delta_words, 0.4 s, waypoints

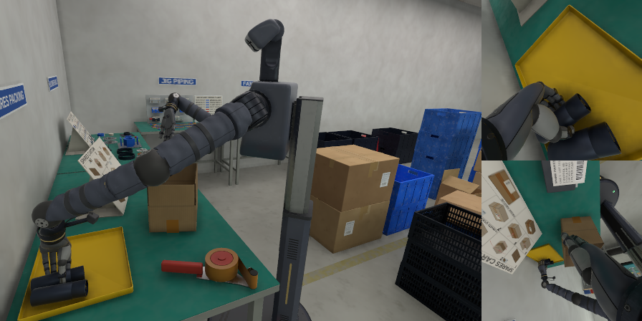R -411 266 1324, -47 10 -88, 39 91 -10, 30, tips 56 104 74, 27 144 97, 4 153 102, -18 145 98, -40 121 88. L -499 597 665, 13 92 -36, 43 -38 -82, 42, tips 16 -11 124, 21 -68 125, 4 -67 126, -13 -66 122, -28 -71 110. Base. Camera 625, 1 30 95, 100 -5 0

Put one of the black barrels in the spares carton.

R right 0 close 1t500500500i501499501m500499501r500500500l499503496 L right 4 up 33 away 6 close 18t503452485i499526491m501513494r501506498l500509500 B500500500
